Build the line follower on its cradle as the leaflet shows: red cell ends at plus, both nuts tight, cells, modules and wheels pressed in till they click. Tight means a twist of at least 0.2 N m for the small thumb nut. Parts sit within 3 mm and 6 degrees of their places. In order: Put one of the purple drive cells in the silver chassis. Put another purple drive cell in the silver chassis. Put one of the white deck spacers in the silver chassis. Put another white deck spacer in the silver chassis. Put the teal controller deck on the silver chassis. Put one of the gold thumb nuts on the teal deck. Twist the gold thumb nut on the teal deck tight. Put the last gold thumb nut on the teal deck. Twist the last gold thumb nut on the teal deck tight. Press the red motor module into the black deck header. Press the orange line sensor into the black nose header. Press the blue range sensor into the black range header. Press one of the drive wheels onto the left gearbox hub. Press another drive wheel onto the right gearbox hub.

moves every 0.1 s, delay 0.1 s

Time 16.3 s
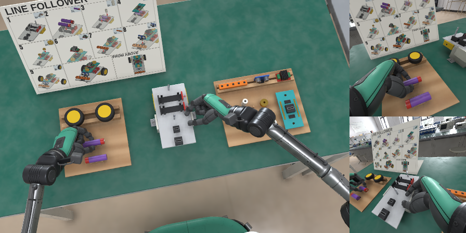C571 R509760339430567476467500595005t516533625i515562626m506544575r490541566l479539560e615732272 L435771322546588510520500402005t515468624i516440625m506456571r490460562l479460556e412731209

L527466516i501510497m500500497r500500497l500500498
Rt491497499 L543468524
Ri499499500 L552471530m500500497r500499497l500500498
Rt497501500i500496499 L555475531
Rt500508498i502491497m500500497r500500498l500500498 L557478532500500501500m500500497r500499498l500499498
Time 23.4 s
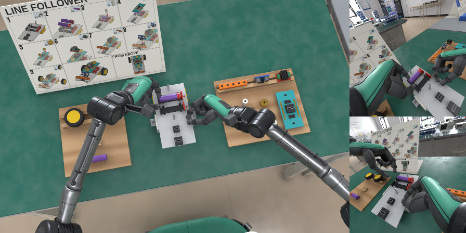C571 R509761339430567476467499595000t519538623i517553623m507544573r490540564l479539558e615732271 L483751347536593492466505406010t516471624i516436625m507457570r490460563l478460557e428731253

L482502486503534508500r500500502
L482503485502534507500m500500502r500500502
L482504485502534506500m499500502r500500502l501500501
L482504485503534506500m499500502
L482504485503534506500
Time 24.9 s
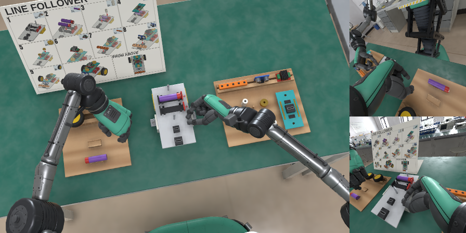C571 R509761339430567476467499595000t519538623i517553623m507544573r490540564l479539558e615732271 L452759320484598493420491559010t515471624i515436626m506457574r490460566l479461559e420710263

L480510483500534501500e487477499
L481509483501534501500e487476498
L481509483500533501500e488478496
L482508485500530501500e490485495
L486507489500523501500e492492494
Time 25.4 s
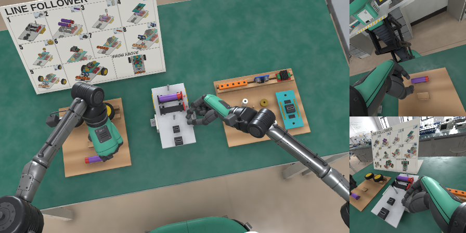C571 R509761339430567476467499595000t519538623i517553623m507544573r490540564l479539558e615732271 L444763313481598504461489592010t515471624i515436626m506457574r490460566l479461559e414699261

R499507499 L491505492500516501500
L496502496499509500500
L498501499499504500500
Le500496501
hold
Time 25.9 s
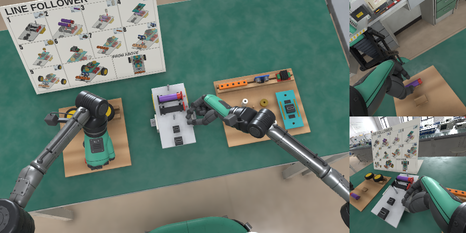C571 R509761339430567476467499595000t519537623i517553623m507544573r490540564l479539558e615732271 L440765310482598508481489598010t515471624i515436626m506457574r490460566l479461559e412698260

hold
hold
L502510501t500502500i500498499
L505519502499500501500t500507500i500493499
L504522502i500493500
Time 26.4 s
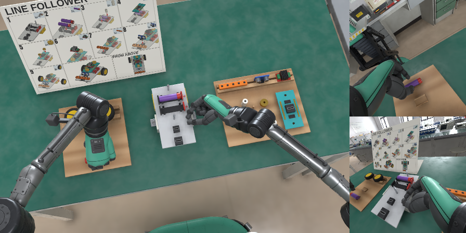C571 R509761339430567476467499595000t519537623i517553623m507544573r490540564l479539558e615732271 L442769310481598507481489598016t515475624i515432625m506457574r490460566l479461559e414699261

L502517502
L500510501
L500504501500501500500
hold
hold
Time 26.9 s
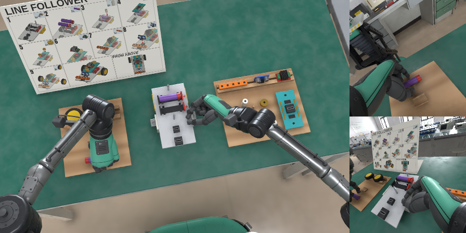C571 R509761339430567476467499595000t519537623i517553623m507544573r490540564l479539558e615732271 L442773310481598507482490598020t515478624i515429626m506457574r490460566l479461559e415701262

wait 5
Lt500496501i500505500
hold
Lt500495500i500506500
Lt500494500i500506500
Lt500494500i500506500
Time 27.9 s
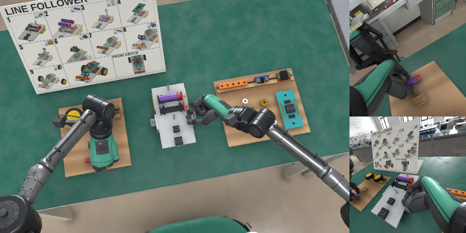C571 R509761339430567476467499595000t519537623i517553623m507544573r490540564l479539558e615732271 L442773310481598507482490598011t515472625i515435626m506457574r490460566l479461559e415701262

Lt500495500i500506500
Lt500495500i501506500
Lt500498499i500503499
Lt500493498i501507498r500500499
Lt501489496i502510496m501500497r500500497l500500497
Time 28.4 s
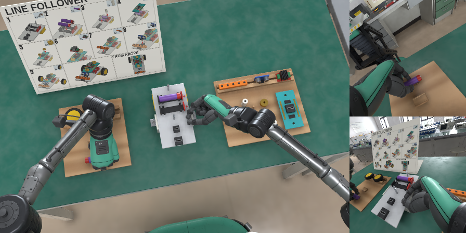C571 R509761339430567476467499595000t519537623i517553623m507544573r490540564l479539558e615732271 L442773310481598507482489598006t515469625i516440626m506457574r490460566l479461559e415701262

Lt501487496i502512496
Lm500500497r500500497
L501492501500499500500m500500497r500500497l501499498
L502478501500497500500m500500497l501499498
L505471505500490500500m500500497r500500497l501499498
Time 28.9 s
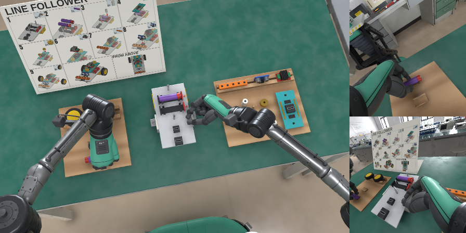C571 R509761339430567476467499595000t519537623i517553623m507544573r490540564l479539558e615732271 L442769310481598507480489597004t515468624i516440626m507456569r490460561l479460555e415700262

L511475509499479499500m500500497l500500498
L517483513499470499500m500500497r500499497l500500498
L520488515499467499500e506499507
L520490515499466499500m500500497r500499498l500499498e504498505
L519490515500466499500
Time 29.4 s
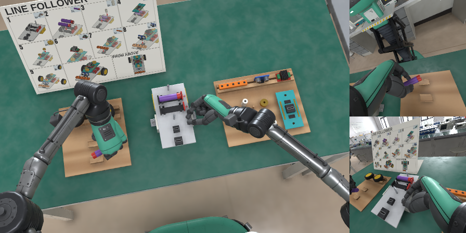C571 R509761339429567476467499595000t519537623i517553623m507544573r490540564l479539558e615732271 L450760316481598496437491577004t515468624i516440626m507456565r490459558l479459552e416699264

L519490515500466499500
R500506499 L519491514500466498500m500499499r500499499
L519491514500466498500
L518492514500466498500
R499507499 L519492514500466499500t502489497r499499499e492498492
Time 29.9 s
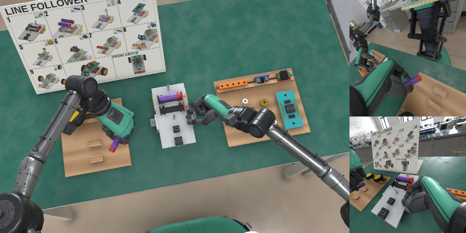C571 R509761339430567476467499595000t519537623i517553623m507544573r490540564l479539558e615732271 L461755323490598485403493523005t515468624i516440626m507455563r490458556l478459551e415700263

L519492514500465499500e490497490
L519492514501466499500e489497488
L518493514501466498500e489498488
L518494513501466498500
L518495513501465498500
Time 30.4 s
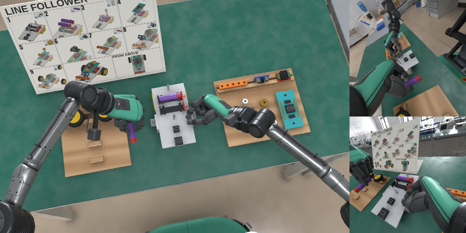C571 R509761339430567476467499595000t519537623i517553623m507544573r490540564l479539558e615732271 L471751330501598482407495464005t515468624i516440626m507455563r490458556l478458551e411698258

L519495513501466499500
L519495513502466499500
L519495513502466499500
L519496512502466499500e498491500
L520497512501466499500
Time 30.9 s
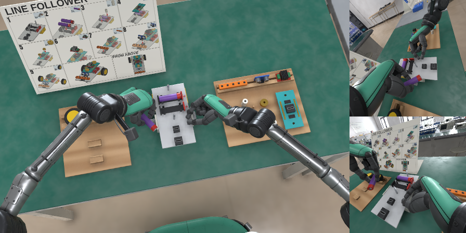C571 R509761339430567476467499595000t519537623i517553623m507544573r490540564l479539558e615732271 L481748336512599488443497418005t515468624i516440626m507455563r490458556l478458551e409696256

L520497512501466499500
L520497513501466499500
L519497513502466500500
L519497513502466500500
L518498512501467500500
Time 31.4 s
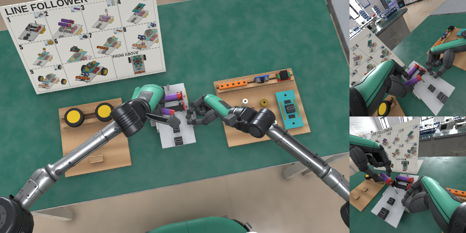C571 R509761339430567476467499595000t519537623i517553623m507544573r490540564l479539558e615732271 L491747343517598499499499400005t515468624i516440626m507455563r490458556l478458551e415696263

L515502510501474500500
L509510507501483500500e516504513
L504514505500491500500
L501510503
hold
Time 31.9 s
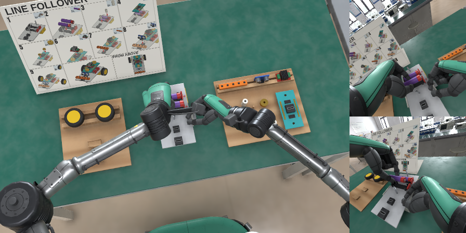C571 R509761339430567476467499595000t519537623i517553623m507544573r490540564l479539558e615732271 L495750346517598503521500402005t515468624i516440626m507455563r490458556l478458551e422699269

R500506499
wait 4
R499507499 L499501502
L498503503500500499500
L498505503
L497506503500501499500
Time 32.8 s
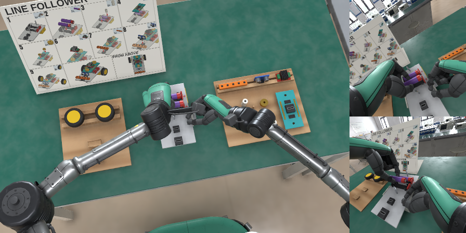C571 R509761339430567476467499595000t519537623i517553623m507544573r490540564l479539558e615732271 L494751346518598504520500402005t515468624i516440626m507455563r490458556l478458551e422699269

L498506503
L499506502
L500506501
L500506501
L499507501
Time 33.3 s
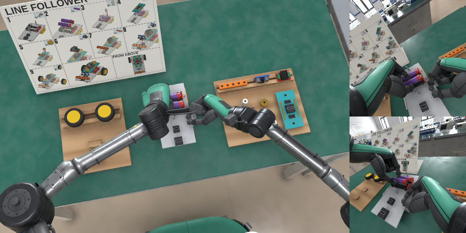C571 R509761339430567476467499595000t519537623i517553623m507544573r490540564l479539558e615732271 L494755347518598503520500402005t515468624i516440626m507455563r490458556l478458551e422701268

L499507501
L499506500
L500505501
L500504501
hold
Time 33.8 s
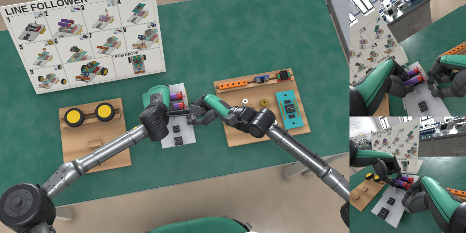C571 R509761339430567476467499595000t519537623i517553623m507544573r490540564l479539558e615732271 L494757347518598503520500402005t516468624i516440626m507455563r490458556l478458551e422702268

hold
hold
L499501501t501481494i503519492m500500501r500500501
L499504501t503470488i505529486l500500501
L499507501t504466485i507533483
L499509500t504466484i507533482r500499500l500500499
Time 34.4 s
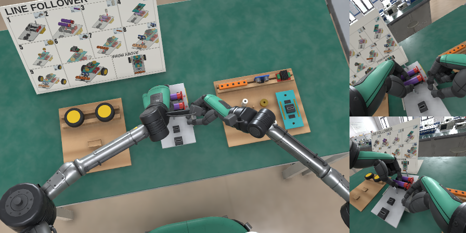C571 R509761339430567476467499595000t519537623i517553623m507544573r490540564l479539558e615732271 L494758347518598504520500402004t516468624i516442625m507455563r490458557l478458552e422702268

L499510500r500499499
L499510500m500500499
L499509501
L499510501
L499512500
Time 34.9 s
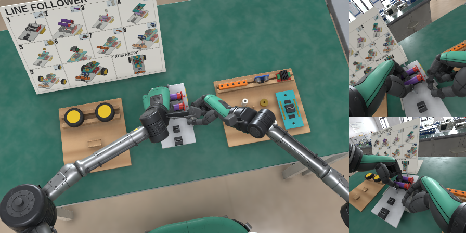C571 R509761339430567476467499595000t519538623i517553623m507544573r490540564l479539558e615732271 L494760347519598504520500402004t516467624i516442625m507455563r490457556l478458551e422703268

L499513500
R499507500 L499513500499500500500
hold
R499508500
hold
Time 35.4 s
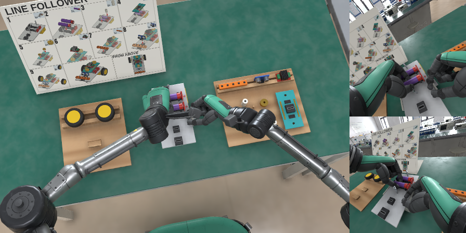C571 R509761339429567477467499595000t519538623i517554623m507544573r490540564l479539558e615732271 L494760347519598505520501402004t516467624i516442625m507455563r490457556l478458551e422704267

hold
R499506500t496496501i498506502r500500501l500500501 L499509501t501480493i503519492
R501502499t496493501i498509502m500500501 L499505501t500498500i500502500
R507491500t496489501i498513502r500500501l500500501 L499503501t500501500i500499500
R516481502499503499500t497489501i498513502r500500501l500500501 L500499500t500501500i500499500
R531476501499511498500 L500486500t500501499i500498499
R546481497499520496500i500503500 L499473498500500498500t500501500i500498500
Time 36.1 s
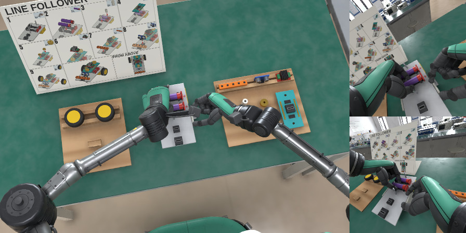C571 R516755340429568480473501596014t515526625i515567626m507544574r490540566l479539560e621728269 L494758347519598503520500402008t516471624i516440625m507455563r490457556l478458551e422703268

R554490493498526494500 L495472492501502490500t500501500i500497500
R555497492498529494500 L490481485502504480500m500501505r500502503l501501504
R555503493498531493500 L485494481503506472500t499500500i499498500m500501504r500501503l500501503e462504457
R554506494498531493500 L483504480503506468500t499499500m500501507r500502506l501502505
R555509494498531493500 L484512480502506468500r500501504l500501503
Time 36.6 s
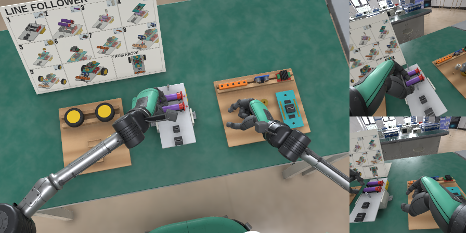C571 R544754338435575512523504597016t515525625i515568625m507544574r490540566l479539560e635721253 L490750340551586505512498401010t515471624i515436625m507457567r490459560l478460554e408703253

R555512494498531493500 L486516482502506471500
R553514495498530493500 L490520488502503481500m499500502r500500502l500500502
R547515495498528494500e499506482 L494521495502501490500m499500502r500500502
R536512496498521495500 L499516499m500500502r500500502l501500502
R525509498499514496500 L500509500m500500502r500500502l501500502
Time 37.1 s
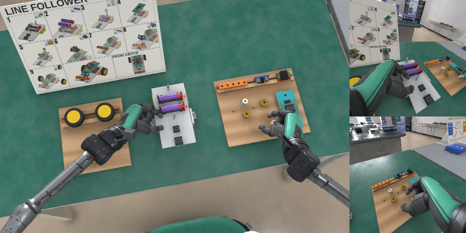C571 R570760337456581538567502574016t515525625i515568625m507544574r490540566l479539560e637721242 L487759335574568504506499400009t515471624i515436625m506457572r490459564l478461558e404706242

R514505499499508498500
R506503499500504499500 Lm500499502
R502501500500502499500
hold
R500500500
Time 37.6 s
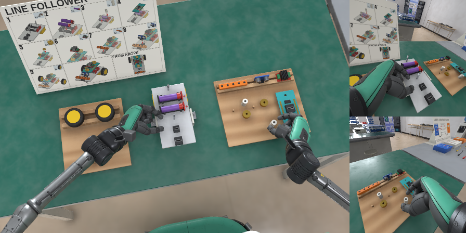C571 R572761337459582540571501570016t515525625i515568625m507544574r490540566l479539560e636722241 L487759335574568504506499400009t515471624i515436625m506456574r490459565l479461559e404706242

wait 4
L500500499
hold
hold
hold
L499501500t500498500i500502500
L499504500501499499500t500491498i501508498m500500499l500500499
